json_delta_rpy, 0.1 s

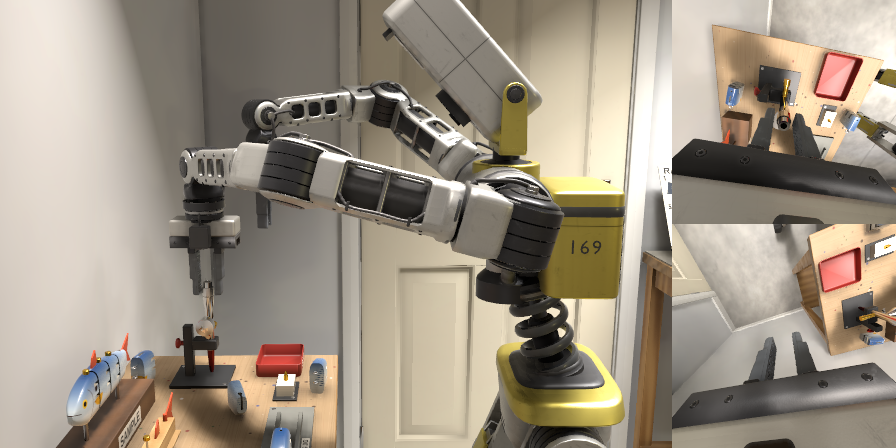R 477 -231 1099, 0 0 -100, 0 100 0, 24. L 531 -7 1026, 0 0 -100, -100 -4 0, 26. Base. Camera 189 1106 1360, 11 -98 -19, -99 -11 -1

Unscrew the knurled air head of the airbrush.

{"left": {"rotation": {"roll": 0.0, "pitch": 0.0, "yaw": -12.8}}}
